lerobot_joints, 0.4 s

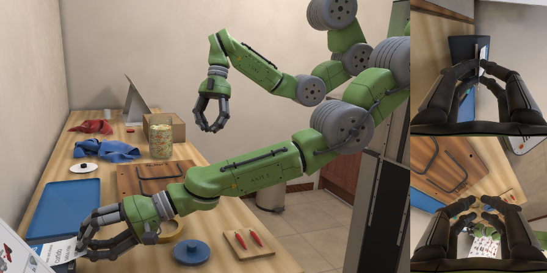R joints 11 -33 76 79 77 -145 -85, 461 -195 228, 22 27 -94, -77 64 0, 8, tips 18 -12 147, 18 11 147, -18 12 147, -18 -12 146. L joints -12 38 -8 41 100 14 77, 803 90 87, 93 0 -36, 36 -1 93, 0, tips 18 7 145, 18 -4 145, -18 -4 145, -18 7 146. Torso joints 844. Base. Camera 750 657 460, -30 -91 -28, -95 30 2
{"right_j1.pos": 11.4, "right_j2.pos": -32.8, "right_j3.pos": 76.0, "right_j4.pos": 79.4, "right_j5.pos": 77.0, "right_j6.pos": -144.7, "right_j7.pos": -85.1, "right_grip.pos": 6, "right_thumb_x.pos": 18.4, "right_thumb_y.pos": -12.1, "right_thumb_z.pos": 146.7, "right_index_x.pos": 18.4, "right_index_y.pos": 11.5, "right_index_z.pos": 146.6, "right_middle_x.pos": -18.4, "right_middle_y.pos": 12.0, "right_middle_z.pos": 146.6, "right_ring_x.pos": -18.4, "right_ring_y.pos": -11.6, "right_ring_z.pos": 146.2, "left_j1.pos": -12.5, "left_j2.pos": 37.9, "left_j3.pos": -7.6, "left_j4.pos": 41.3, "left_j5.pos": 100.3, "left_j6.pos": 13.8, "left_j7.pos": 76.6, "left_grip.pos": 0, "left_thumb_x.pos": 18.2, "left_thumb_y.pos": 7.2, "left_thumb_z.pos": 145.4, "left_index_x.pos": 18.4, "left_index_y.pos": -3.9, "left_index_z.pos": 145.4, "left_middle_x.pos": -18.4, "left_middle_y.pos": -4.4, "left_middle_z.pos": 145.0, "left_ring_x.pos": -18.4, "left_ring_y.pos": 6.9, "left_ring_z.pos": 145.5, "t1.pos": 844.2, "forward.pos": 0.0, "left.pos": 0.0, "turn_left.pos": 0.0}

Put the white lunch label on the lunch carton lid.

{"right_j1.pos": 11.4, "right_j2.pos": -32.7, "right_j3.pos": 76.5, "right_j4.pos": 78.9, "right_j5.pos": 77.3, "right_j6.pos": -145.1, "right_j7.pos": -84.7, "right_grip.pos": 6, "right_thumb_x.pos": 18.4, "right_thumb_y.pos": -12.4, "right_thumb_z.pos": 146.7, "right_index_x.pos": 18.4, "right_index_y.pos": 11.8, "right_index_z.pos": 146.7, "right_middle_x.pos": -18.4, "right_middle_y.pos": 12.2, "right_middle_z.pos": 146.9, "right_ring_x.pos": -18.4, "right_ring_y.pos": -12.2, "right_ring_z.pos": 146.6, "left_j1.pos": -12.5, "left_j2.pos": 28.8, "left_j3.pos": 1.9, "left_j4.pos": 52.4, "left_j5.pos": 135.0, "left_j6.pos": 21.3, "left_j7.pos": 36.9, "left_grip.pos": 0, "left_thumb_x.pos": 18.2, "left_thumb_y.pos": -4.7, "left_thumb_z.pos": 139.5, "left_index_x.pos": 18.4, "left_index_y.pos": 13.1, "left_index_z.pos": 136.2, "left_middle_x.pos": -18.4, "left_middle_y.pos": 10.8, "left_middle_z.pos": 136.9, "left_ring_x.pos": -18.4, "left_ring_y.pos": -10.8, "left_ring_z.pos": 136.4, "t1.pos": 841.9, "forward.pos": -0.1, "left.pos": 0.2, "turn_left.pos": 0.0}
